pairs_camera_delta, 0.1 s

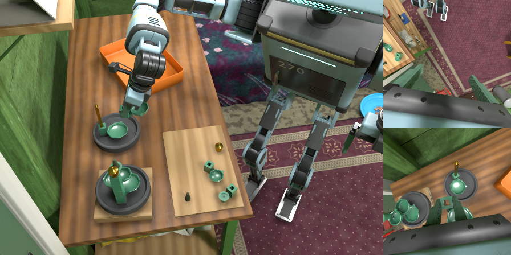R -208 -57 1169, -45 55 70, 5 -77 64, 25. L 437 75 916, 0 63 77, 85 40 -33, 110. Base. Camera 1880, 0 -63 -77

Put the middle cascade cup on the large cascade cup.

R: position x=-45 y=-27 z=+17 rotation rx=+0.0 ry=-8.6 rz=-10.4 grip=-24 | L: position x=+0 y=+0 z=+0 rotation rx=+0.0 ry=+0.0 rz=+0.0 | base forward=+0 left=+0 turn_left=+0.0
